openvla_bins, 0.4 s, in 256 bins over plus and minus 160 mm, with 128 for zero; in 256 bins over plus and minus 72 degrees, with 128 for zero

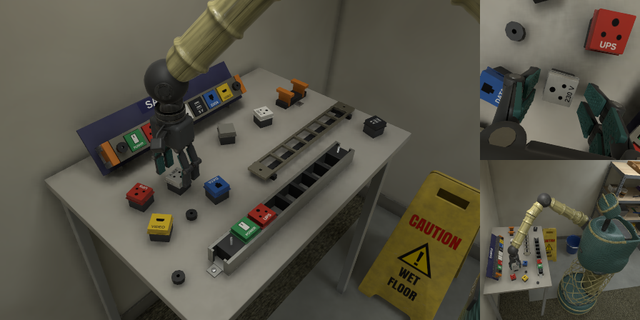R -146 24 915, -1 77 64, -84 -36 42, 66. Base. Camera 1523, 2 -76 -65

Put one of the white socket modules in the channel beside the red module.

128 131 131 128 128 128 87 128 128 128
